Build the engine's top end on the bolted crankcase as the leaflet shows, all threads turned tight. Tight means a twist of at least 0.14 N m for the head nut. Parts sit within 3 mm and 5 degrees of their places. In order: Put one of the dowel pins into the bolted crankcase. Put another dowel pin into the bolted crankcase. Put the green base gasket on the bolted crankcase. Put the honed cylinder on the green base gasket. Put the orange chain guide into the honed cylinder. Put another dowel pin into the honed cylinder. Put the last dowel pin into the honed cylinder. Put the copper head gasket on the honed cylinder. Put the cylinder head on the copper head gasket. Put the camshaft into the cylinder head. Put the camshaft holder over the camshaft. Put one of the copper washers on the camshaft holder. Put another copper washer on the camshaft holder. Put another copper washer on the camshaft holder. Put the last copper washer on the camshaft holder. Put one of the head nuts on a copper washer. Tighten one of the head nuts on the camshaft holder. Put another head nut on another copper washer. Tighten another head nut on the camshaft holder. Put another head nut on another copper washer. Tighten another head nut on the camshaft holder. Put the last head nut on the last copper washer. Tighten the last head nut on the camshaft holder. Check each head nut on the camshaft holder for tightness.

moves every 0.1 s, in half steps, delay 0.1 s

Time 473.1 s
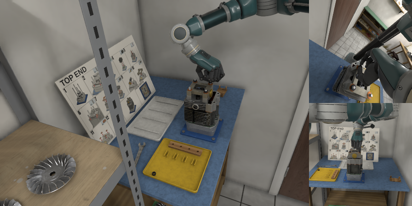C534 R545608434505600498589495455002t518535606i518558608m507544566r490542559l478541554e595540449

hold
hold
R499502497500516500500
R502502497500534500500
R502502497502558501500
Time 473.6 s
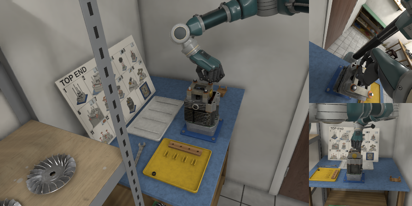C534 R545608434505600497585494448002t518535606i518559608m507544566r490542559l478541554e596541449

R502502497502576501500e544504517
R501502498500594500500
R501502498500606500500
R501502498502610501500e599500520
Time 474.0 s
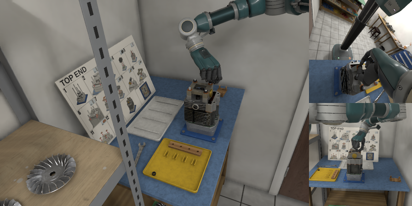C534 R544608434502600495542495410002t518535606i518559608m507544566r490542559l478541554e605542453

R502502497502612501500
R501502498500612500500
R501502498500610500500e606494503
R501502498502604501500
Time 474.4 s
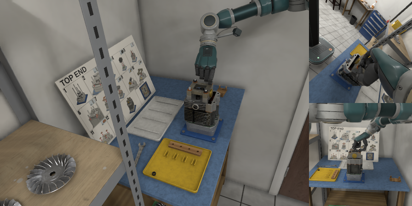C534 R544608434499600495473495404002t517535605i518559608m507544566r490542559l478541554e626542456

R501502498502598501500
R502502497502586501500
R502502497501574503500
R502502497499566502500
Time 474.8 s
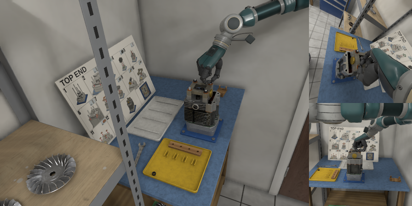C534 R544608435496600498414496450002t518535605i518559608m507544566r490542559l478541554e643540455

R502502497500562500500
R501502496502562501500
R501502496502562501500
R502502497500562500500
